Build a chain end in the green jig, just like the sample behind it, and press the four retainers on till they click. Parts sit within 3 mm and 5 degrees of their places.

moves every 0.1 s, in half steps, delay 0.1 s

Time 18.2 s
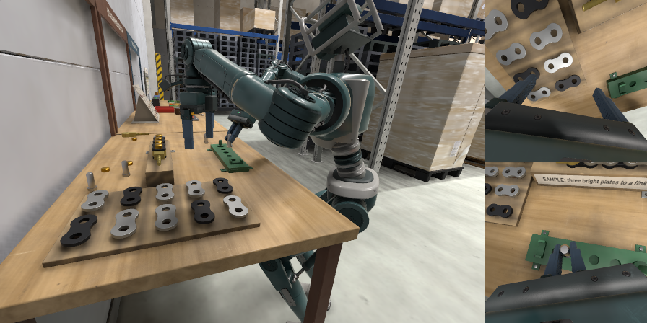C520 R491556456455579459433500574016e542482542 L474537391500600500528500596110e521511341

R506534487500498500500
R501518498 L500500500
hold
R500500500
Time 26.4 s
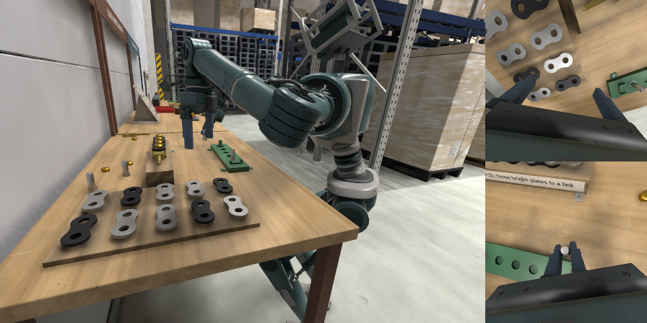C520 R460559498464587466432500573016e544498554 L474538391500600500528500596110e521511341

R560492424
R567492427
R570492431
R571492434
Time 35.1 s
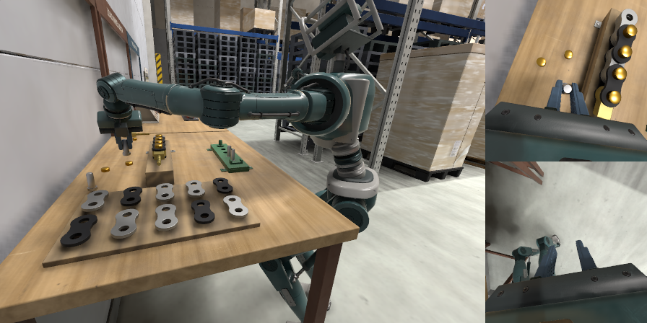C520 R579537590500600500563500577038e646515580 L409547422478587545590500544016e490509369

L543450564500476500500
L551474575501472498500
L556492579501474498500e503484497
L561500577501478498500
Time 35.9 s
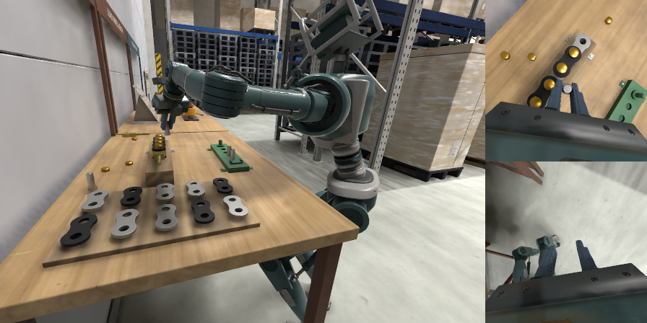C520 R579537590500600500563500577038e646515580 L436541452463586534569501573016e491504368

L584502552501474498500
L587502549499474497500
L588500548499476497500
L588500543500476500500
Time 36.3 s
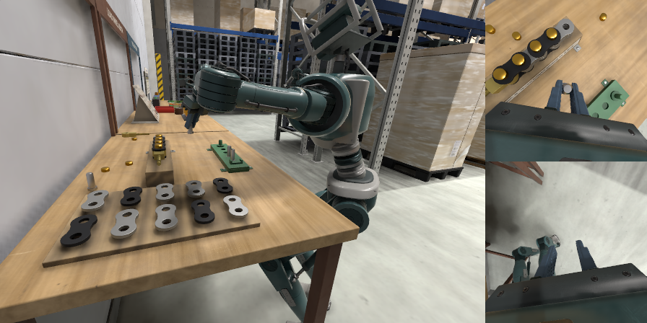C520 R579537590500600500563500577038e646515580 L453541462458587527555500583016e488502372

L589502541500474500500e476474557
L587508540500472500500
L582516538498472499500
L573536534499478497500
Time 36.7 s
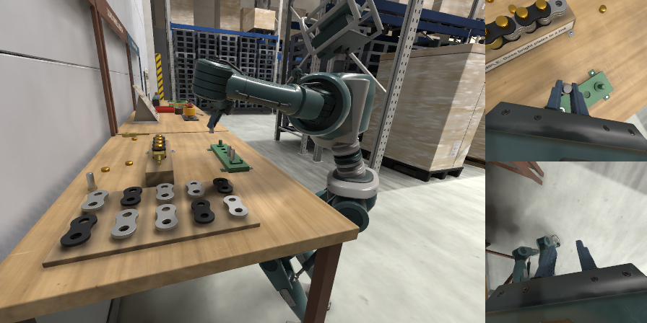C520 R579537590500600500563500577038e646515580 L474542472453586517536501593016e482497390

L562554529501486498500
L544566520500492500500
L524568511e491524533
L511556505
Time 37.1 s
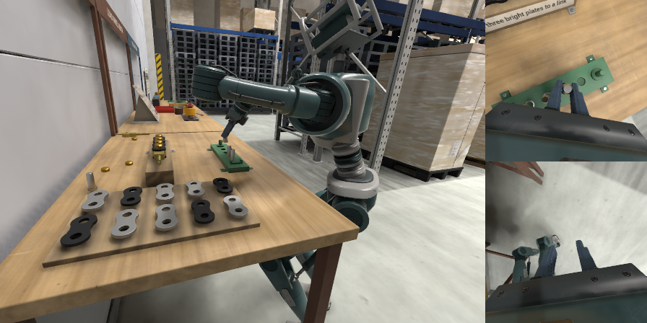C520 R579537590500600500563500577038e646515580 L484556476452586514529501596016e478501402

L504536502
L500518500
hold
hold
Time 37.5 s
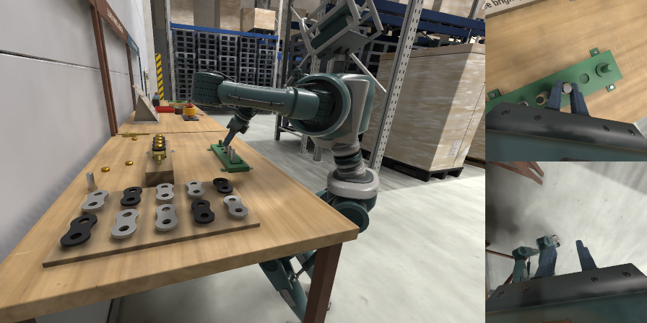C520 R579537590500600500563500577038e646515580 L485561477452587514529501596016e478503402

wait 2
L499506502502500501500
L498514504
L498518504502502501500
L499516502
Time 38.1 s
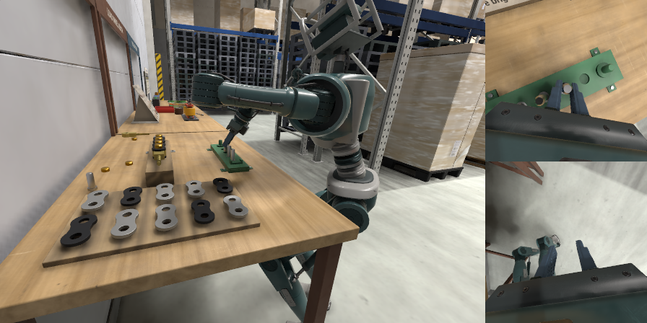C520 R579537590500600500563500577038e646515580 L484563477452586515529500596016e478505402

L500514500
L500512500
L500508500
hold
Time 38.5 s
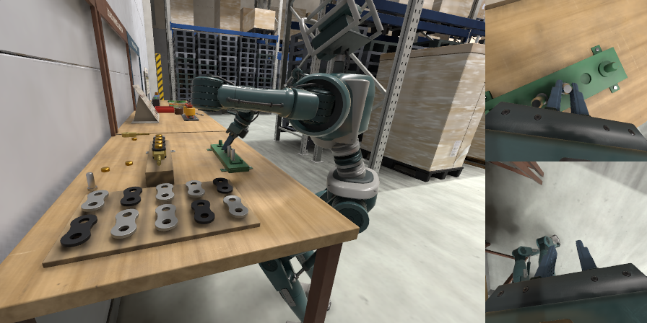C520 R579537590500600500563500577038e646515580 L484566477452586516530499595017e478506402

hold
L500502500501500498521
hold
hold
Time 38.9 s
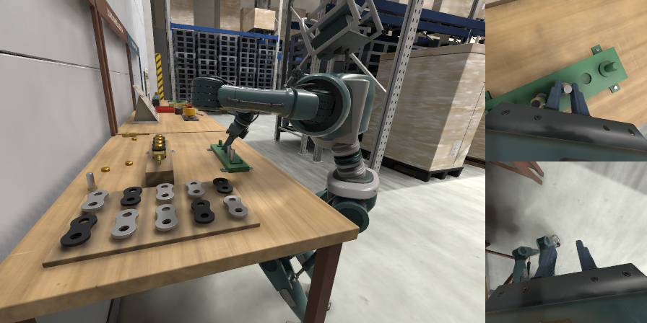C520 R579537590500600500563500577038e646515580 L484566477452586516530499595027e478507402

hold
hold
hold
L500490500
L500472500
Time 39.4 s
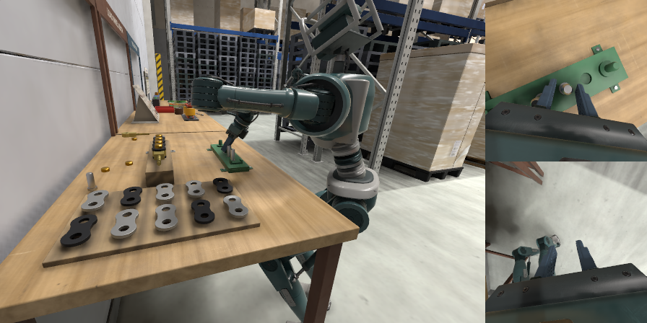C520 R579537590500600500563500577038e646515580 L484566477452586516530499595037e478507402

L498450499
L497430497
L485422484e512456475
L465428466
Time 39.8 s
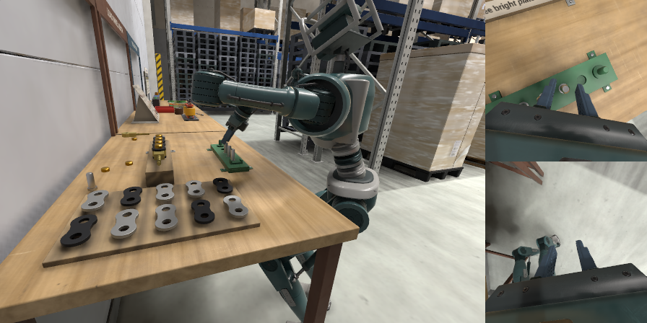C520 R579537590500600500563500577038e646515580 L483554476452586516530499595037e479499398

L447450449
L435478437
L429494430
L429500430
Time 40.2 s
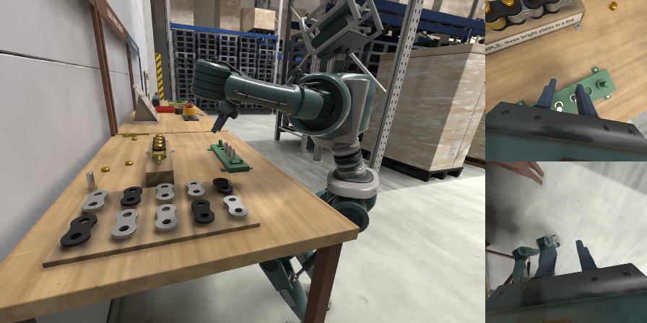C520 R579537590500600500563500577038e646515580 L471545465452586516530499595037e485500380

L427500429
L427500429
L427500429e538512443
L427500429e534508454
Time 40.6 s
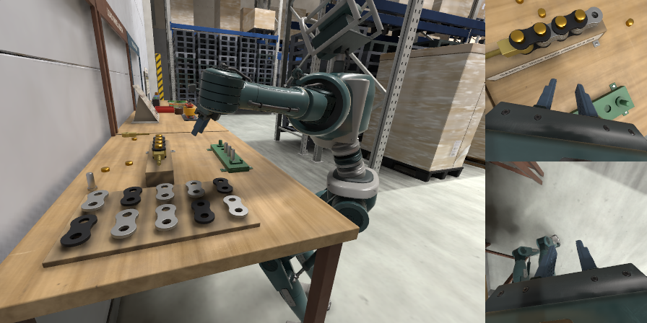C520 R579537590500600500563500577038e646515580 L455545449452586516530499595037e493504365

L429498430500498500500e531506462
L429498430e524512472
L427498429e523510473
L428500427
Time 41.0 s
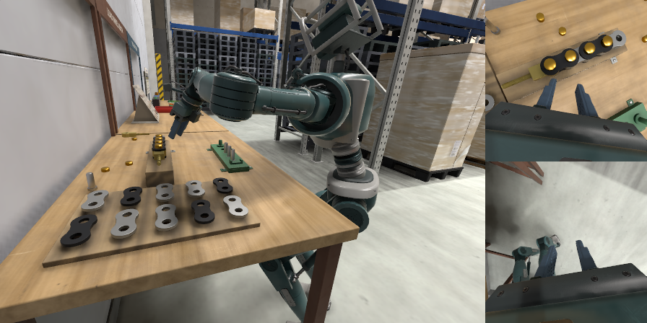C520 R579537590500600500563500577038e646515580 L441545435452587515529499596037e497505359

L429498430
L429500430
L427500429
L427498429
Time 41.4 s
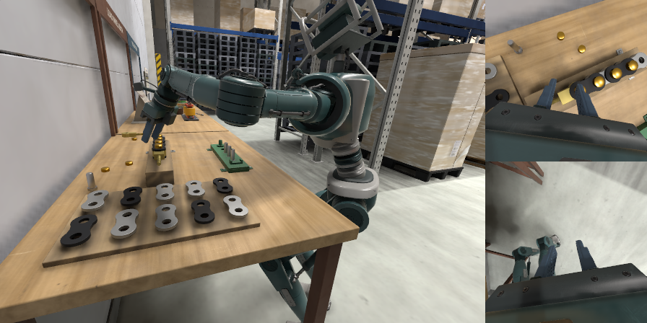C520 R579537590500600500563500577038e646515580 L422545417453587515529499596037e500507356

L427498429
L429498430
L429504430
L428510431
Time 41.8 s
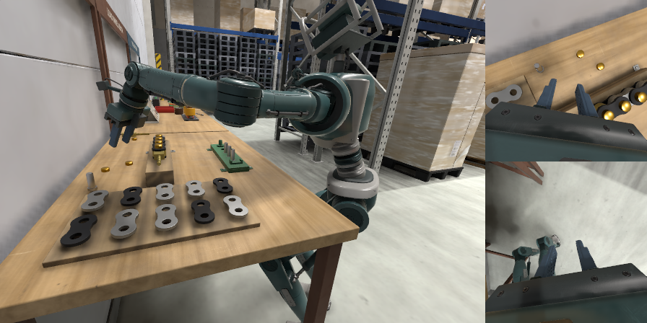C520 R579537590500600500563500577038e646515580 L408545404453587515529499596037e498507358

L439528441
L458548458e484502521
L476552476e490508511
L490542489e496510505
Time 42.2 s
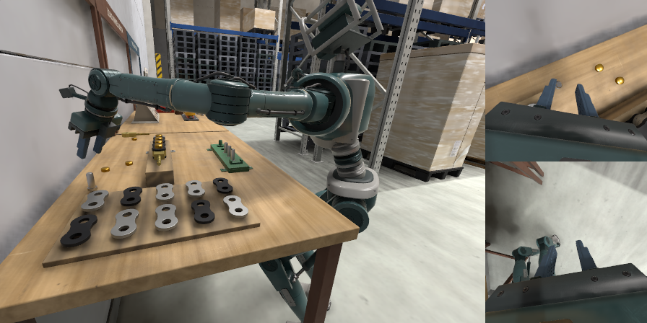C520 R579537590500600500563500577038e646515580 L395552390453587515529500596037e493508364

L497528497e500508500
L500512500
hold
hold
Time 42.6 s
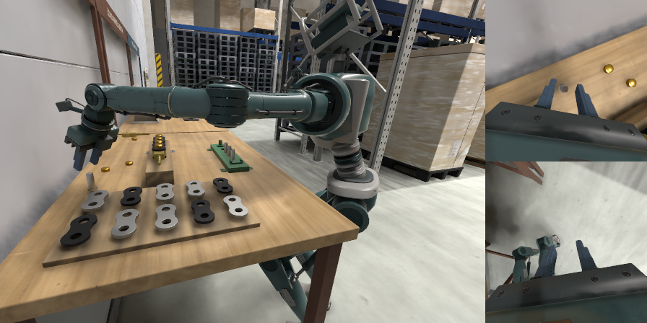C520 R579537590500600500563500577038e646515580 L394557390453587515529500596037e493509364

hold
hold
L500512500
L502524501
L502530501
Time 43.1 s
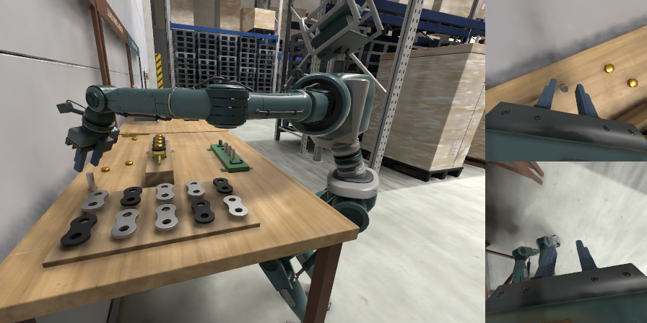C520 R579537590500600500563500577038e646515580 L394560390453587515529500596037e493510364

L500530500500498500500
L500528500
L500528500
L500526500
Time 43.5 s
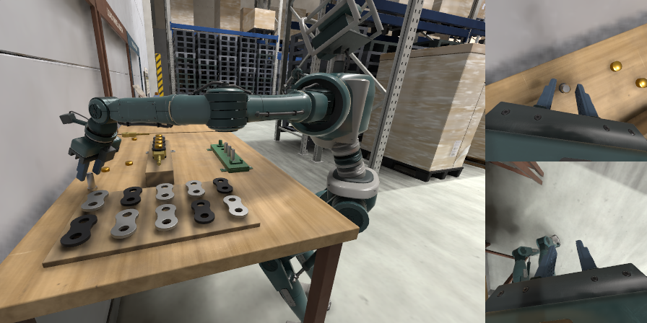C520 R579537590500600500563500577038e646515580 L394565390453587514528500596037e493511364

L500522500
L500512500
hold
hold
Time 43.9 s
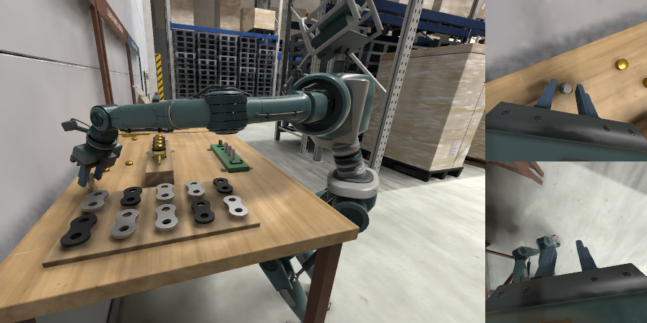C520 R579537590500600500563500577038e646515580 L394569390453587514528500596037e493513364

L500500500500500500463
hold
hold
hold
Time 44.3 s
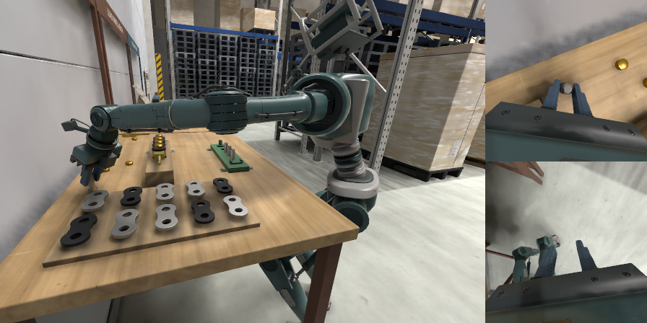C520 R579537590500600500563500577038e646515580 L394569390453587514528500596020e493513364

hold
hold
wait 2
L500480500
L502458501
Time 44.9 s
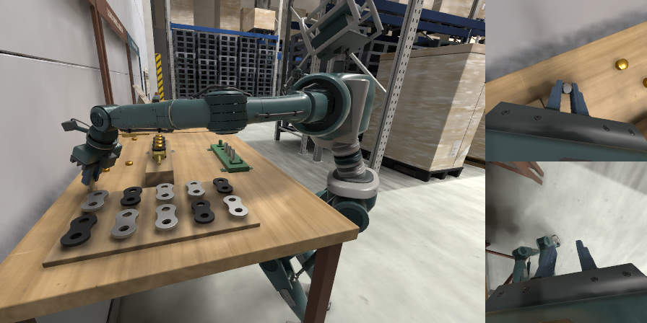C520 R579537590500600500563500577038e646515580 L394569390453587514528500596016e493513364

L505434504
L510420511
L519414524
L531416537
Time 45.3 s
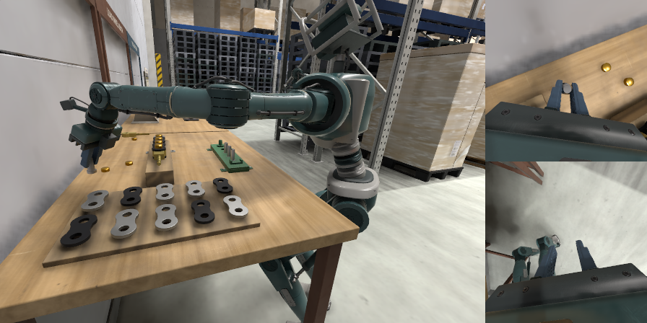C520 R579537590500600500563500577038e646515580 L396554392453587514528500596016e494509363

L545432554
L557452568
L563474573498502499500
L566490577e508490493
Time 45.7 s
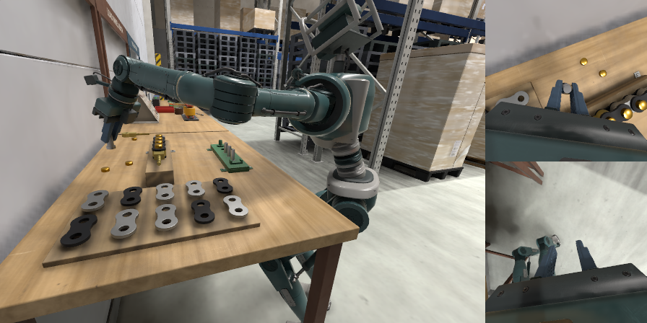C520 R579537590500600500563500577038e646515580 L409540406452587514529501596016e497506359

L567498580
L567500580
L566502577
L568502578
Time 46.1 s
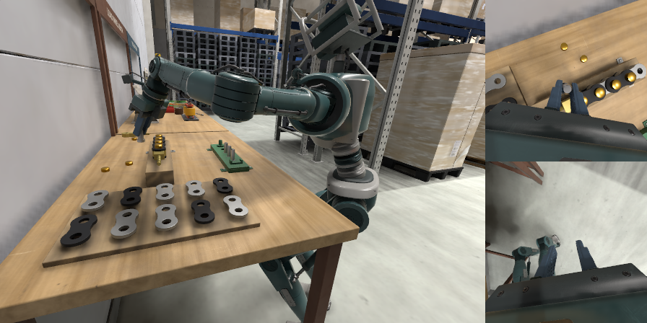C520 R579537590500600500563500577038e646515580 L423540423452587514529501596016e497505359

L567502580501500498500
L567502580
L568502578e477486531
L568502578e476478537
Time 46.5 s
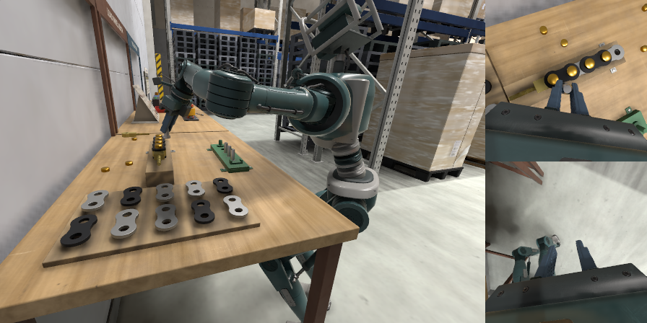C520 R579537590500600500563500577038e646515580 L437540438452587514529500596016e494504363

L565502579e471484544
L565500579e468484554
L566502577
L568502578
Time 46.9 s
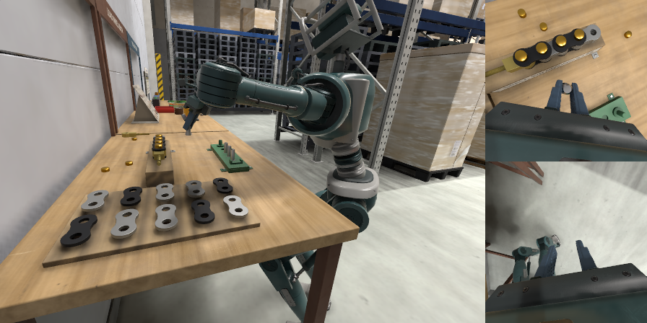C520 R579537590500600500563500577038e646515580 L453541458452587514529500596016e487499376

L567500580498502499500
L565502579
L566506577e478478585
L565514574
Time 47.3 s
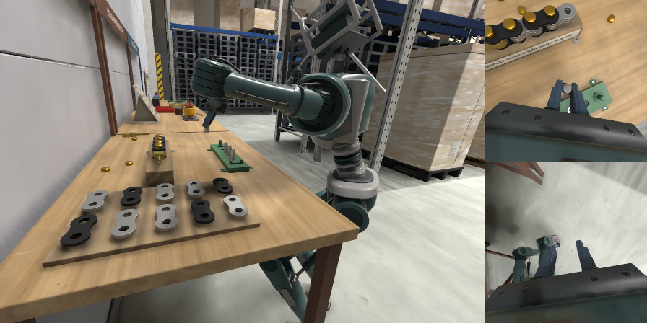C520 R579537590500600500563500577038e646515580 L466541473453587514529501596016e482496389

L558532569
L550554559
L534568540
R500500500 L519570522
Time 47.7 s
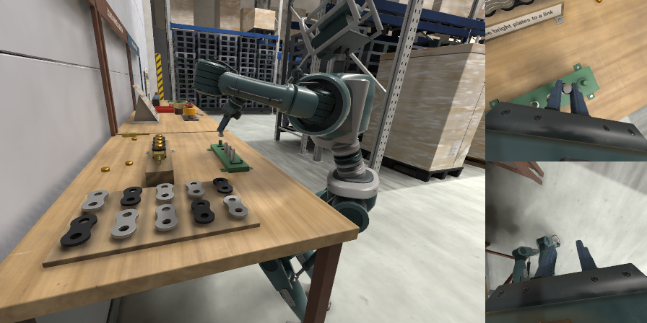C520 R579537590500600500563500577038e646515580 L479550487453587514530501596016e479496408

L507556508
L504538502
L500518500
hold
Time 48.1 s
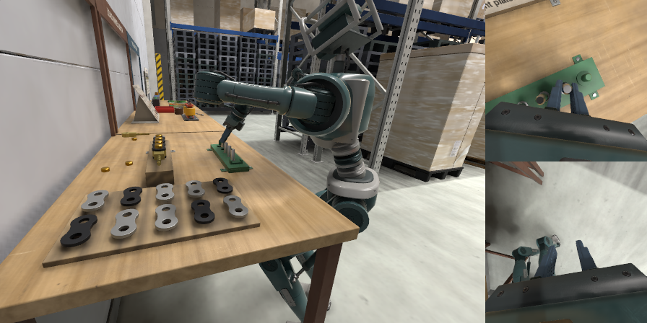C520 R579537590500600500563500577038e646515580 L480561489453587514530500595016e478503413

L500500500
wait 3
L499506502
L497514501
L497516501
